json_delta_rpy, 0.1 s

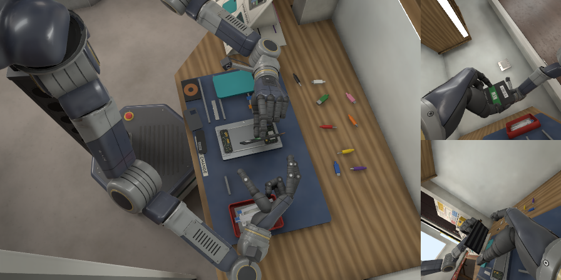R 452 -345 154, -20 97 12, 98 20 4, 96, tips 15 -12 123, 24 105 124, 6 106 125, -10 41 65, -21 39 60. L 444 -266 172, -15 -91 -38, -7 39 -92, 30, tips 15 -16 124, 15 -77 126, 6 -45 63, -10 -43 56, -22 -42 51. Base. Camera 342 -577 920, -2 37 -93, 100 -5 -4

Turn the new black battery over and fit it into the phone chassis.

{"right": {"position": {"x": -2.4, "y": -1.0, "z": -1.2}, "rotation": {"roll": -3.7, "pitch": -2.0, "yaw": 0.9}}, "left": {"position": {"x": -1.1, "y": 4.0, "z": -4.2}, "rotation": {"roll": 4.1, "pitch": 0.4, "yaw": -0.1}, "grip": 0.15}}
